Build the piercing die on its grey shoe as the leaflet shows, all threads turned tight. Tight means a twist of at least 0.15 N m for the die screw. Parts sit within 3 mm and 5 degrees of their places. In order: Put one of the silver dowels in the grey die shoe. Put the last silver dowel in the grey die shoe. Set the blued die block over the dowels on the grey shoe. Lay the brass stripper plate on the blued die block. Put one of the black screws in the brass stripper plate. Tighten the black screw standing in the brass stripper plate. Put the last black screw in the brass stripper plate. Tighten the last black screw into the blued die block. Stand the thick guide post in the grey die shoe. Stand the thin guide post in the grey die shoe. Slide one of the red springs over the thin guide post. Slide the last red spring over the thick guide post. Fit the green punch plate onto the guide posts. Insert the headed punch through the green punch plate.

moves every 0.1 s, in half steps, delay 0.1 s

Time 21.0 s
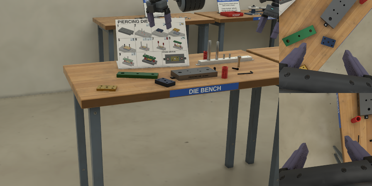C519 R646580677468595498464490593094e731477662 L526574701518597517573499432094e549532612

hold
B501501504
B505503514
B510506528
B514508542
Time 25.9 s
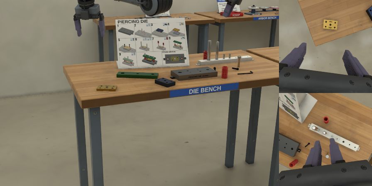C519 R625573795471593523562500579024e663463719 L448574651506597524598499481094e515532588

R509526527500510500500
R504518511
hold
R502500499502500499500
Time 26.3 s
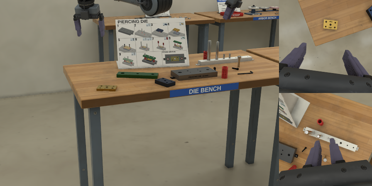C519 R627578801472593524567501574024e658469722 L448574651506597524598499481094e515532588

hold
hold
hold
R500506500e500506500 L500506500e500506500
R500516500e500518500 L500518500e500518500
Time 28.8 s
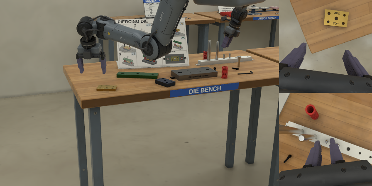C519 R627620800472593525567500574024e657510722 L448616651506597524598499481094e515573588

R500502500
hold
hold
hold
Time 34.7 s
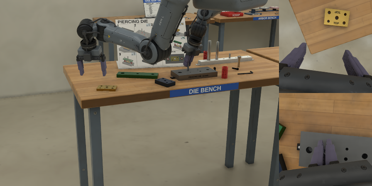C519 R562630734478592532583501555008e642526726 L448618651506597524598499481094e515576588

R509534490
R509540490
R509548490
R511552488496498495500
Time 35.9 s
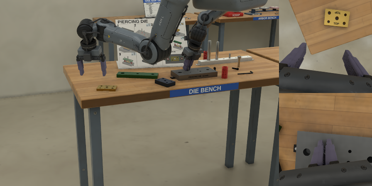C519 R562635734478592532583501555008e641529725 L448618651506597524598499481094e515576588

hold
hold
hold
R500500500500500500515
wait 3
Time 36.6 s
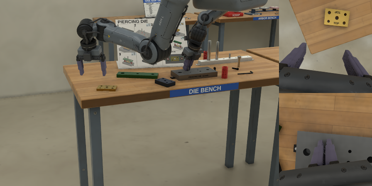C519 R562635734478592532583501555008e641528725 L448618651506597524598499481094e515576588

hold
hold
hold
hold
R504480494
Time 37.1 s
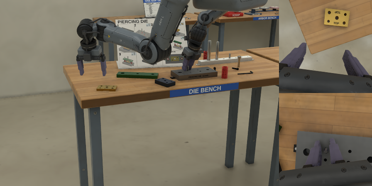C519 R562635734478592532583501555023e641528725 L448618651506597524598499481094e515576588

R509458489
R516438490500504500500
R525426498500506500500
R543426521500512500500
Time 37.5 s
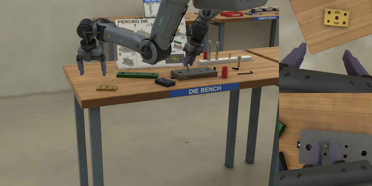C519 R564627732478592532584501554023e645524725 L448618651506597524598499481094e515576588

R563436542500520500500
R571448560502522499500
R574460568502522499500
R577470571500524500500
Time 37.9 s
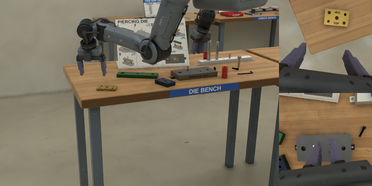C519 R576613740482592536590501543023e656513723 L448618651506597524598499481094e515576588

R578478573500524500500
R576484575502522499500
R576488575502522499500
R577490577500522500500
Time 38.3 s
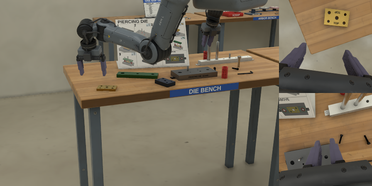C519 R593607756489592539596500527023e665504718 L448618651506597524598499481094e515576588

R577494577502522499500
R577500577502522499500
R575506578502522499500
R575510578502522499500
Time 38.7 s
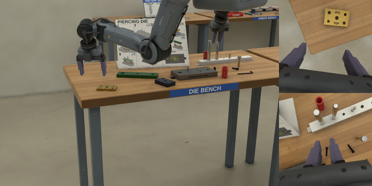C519 R610606774496591540600500510023e668500716 L448618651506597524598499481094e515576588

R574514576502524499500
R572524575502524499500
R567534572502522499500
R557544563502520499500
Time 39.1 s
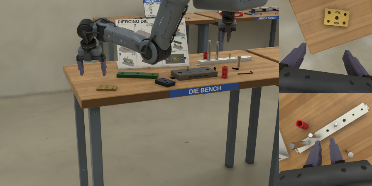C519 R626609791503591541600500492023e666503717 L448618651506597524598499481094e515576588

R543548551502516499500
R526544531500510500500
R511534515
R504518507502502499500
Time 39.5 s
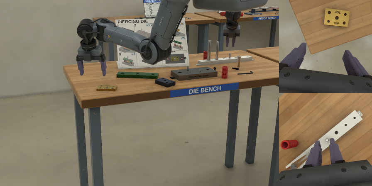C519 R636619802508591541598500480023e659511721 L448618651506597524598499481094e515576588

R499506503
hold
hold
R501520504
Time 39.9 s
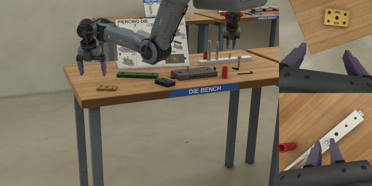C519 R637622803509591541598500479023e658513722 L448618651506597524598499481094e515576588

R503540509
R502550512
R503548514
R502540512
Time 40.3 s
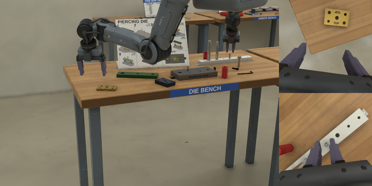C519 R637629805509591541598500479023e654518723 L448618651506597524598499481094e515576588

R501528508
R501516504
hold
hold
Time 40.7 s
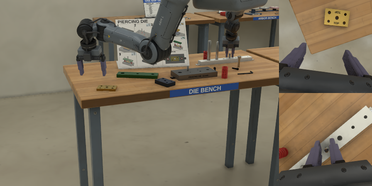C519 R637635807509591541598500479023e649524723 L448618651506597524598499481094e515576588

R500500500500500500476
hold
hold
hold
hold
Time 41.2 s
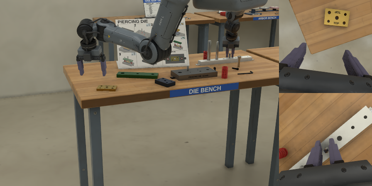C519 R638635807509591541598500479014e649524723 L448618651506597524598499481094e515576588

hold
hold
hold
R500486500
R500474500
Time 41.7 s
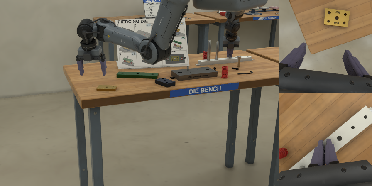C519 R637635807509591541598500479008e649524723 L448618651506597524598499481094e515576588

R501470502
R500470500
R499460498500498500500
R496448495500496500500
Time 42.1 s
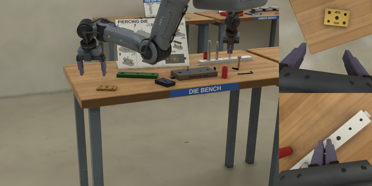C519 R637628807509591542598500480008e653520723 L448618651506597524598499481094e515576588

R485432482500492500500
R471422464498488501500
R455430443498486501500
R445446430500484500500
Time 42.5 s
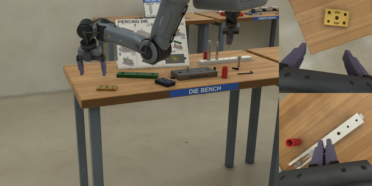C519 R633613801506591542599500486008e661509720 L448618651506597524598499481094e515576588

R437464420500484500500
R436476416498484501500
R432488413498484501500
R430496414500484500500
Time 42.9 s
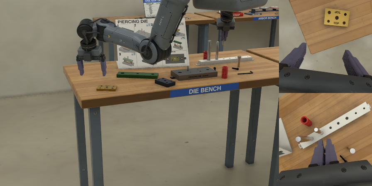C519 R619605783500591542600500499008e667500716 L448618651506597524598499481094e515576588

R430504414500484500500
R432508413500484500500
R432514413500484500500
R433520415498486501500
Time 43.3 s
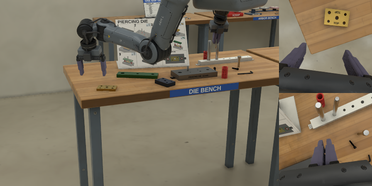C519 R604606764495590543599500511008e668500716 L448618651506597524598499481094e515576588

R434524417498486501500
R436528416500484500500
R436536418500484500500
R439542421500484500500
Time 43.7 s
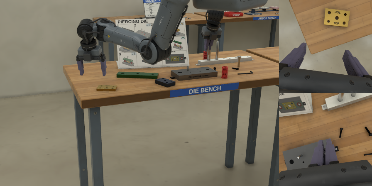C519 R590612745491591541597500522008e663507719 L448618651506597524598499481094e515576588

R448550433500486500500e459550516
R459556448500490500500
R476550474
R494540489
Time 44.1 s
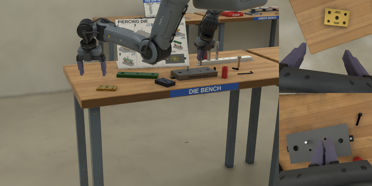C519 R579623732487590541595500531008e654518723 L448618651506597524598499481094e515576588

R502522499
R501506502
hold
hold
R502508499498500501500
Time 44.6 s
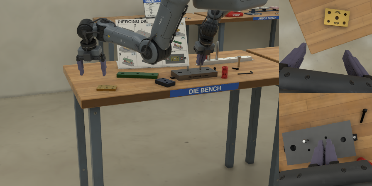C519 R579627732487590541595500531008e652522723 L448618651506597524598499481094e515576588

R503516501496500501500
R502520499
R502522495
R506524492497498499500
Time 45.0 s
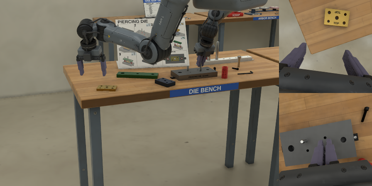C519 R579630732486591539595501531008e652522722 L448618651506597524598499481094e515576588

R507534489497498497500
R507540489
R506550487
R508552487
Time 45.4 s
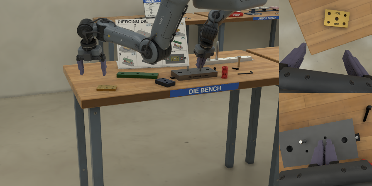C519 R579632732486591539595501531008e652524722 L448618652506597524598499481094e515575588

R509552484
R509544484
R508538487
R507530489
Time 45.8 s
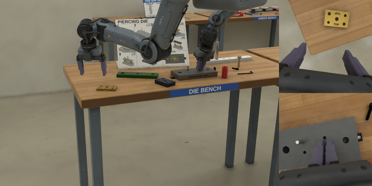C519 R579635732486591540595501531009e651526722 L448618652506597524598499481094e515575588

R504520492
R502510495497500499500
R501502497
R500502500498500501500
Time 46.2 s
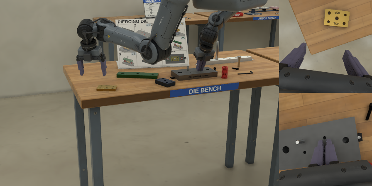C519 R579635732486591540595501531008e651526722 L448618651506597524598499481094e515576588

hold
hold
R500500500500500500515
hold
hold
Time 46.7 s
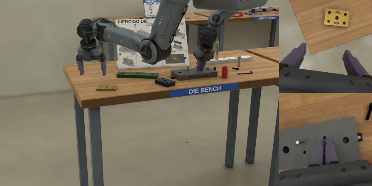C519 R579635732486591540595501531008e651525722 L448618651506597524598499481094e515576588

hold
hold
hold
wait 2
R502482493
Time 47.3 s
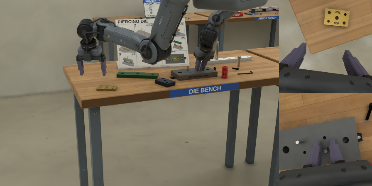C519 R580635732486591539595501531023e651525722 L448618651506597524598499481094e515576588

R503460484
R500444475500498500500
R488438464497496499540
R461448448497490499540
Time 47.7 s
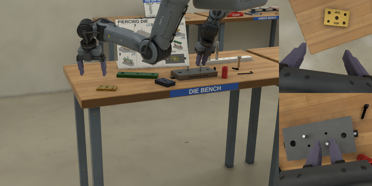C519 R580626727486591539595501533023e653522722 L448618651506597524598499481094e515576588

R434464438499484498540
R419478430497482499540e417552518
R414488432497482499540
R415496436499482498530
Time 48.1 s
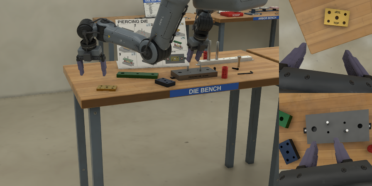C519 R565618713482592536590501543049e643528725 L448618651506597524598499481094e515576588

R414504434499482498500
R411510437497480499500e384532499
R414518440497480497500e380508503
R421524453499484498500e398512492
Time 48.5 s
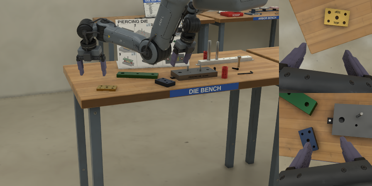C519 R546620699478592531583501556072e620539725 L448618651506597524598499481094e515576588

R431532460499486498500e428522482
R455536473497490499500e461520484
R475532489
R491518499500498500500
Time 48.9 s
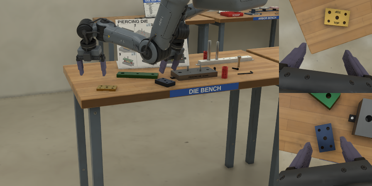C519 R533627692476593529577500563072e602542722 L448618651506597524598499481094e515576588

hold
hold
hold
hold
hold
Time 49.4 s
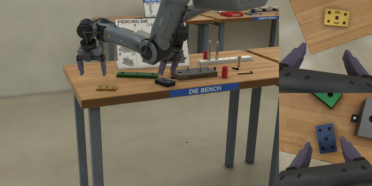C519 R533628692476593529577500564072e602543722 L448618651506597524598499481094e515576588

R498520505
R495540510
R494550513501502502500
R493550511
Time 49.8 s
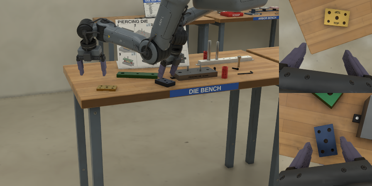C519 R532634693476593529577500564072e603544722 L448618651506597524598499481094e515576588

R494542508
R494530506
R497514503
R500504500
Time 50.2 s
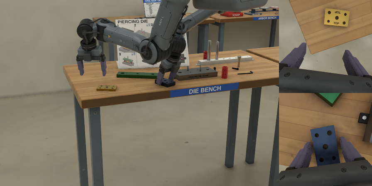C519 R530642695476593529578500563072e603546720 L448618651506597524598499481094e515576588

hold
R501500502500500500460
R500500500500500500460
R500500500500500500460
hold
